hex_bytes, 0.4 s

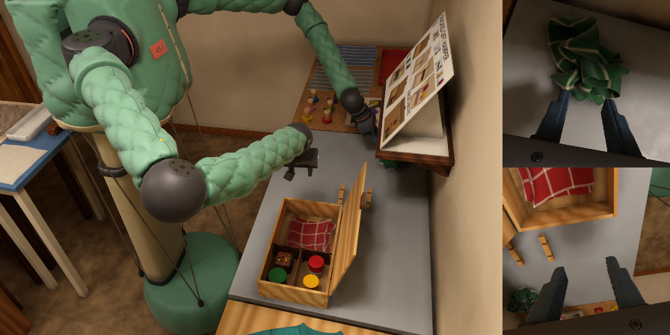R 77 888 993, 8 93 36, -98 0 20, 45. L 413 1034 1312, 53 83 -15, -28 0 -96, 37. Base. Camera 1129, -6 65 76, 100 10 0

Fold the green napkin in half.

8007FB8038008008009678AD7B69EE7F78C47FCA9E800800800
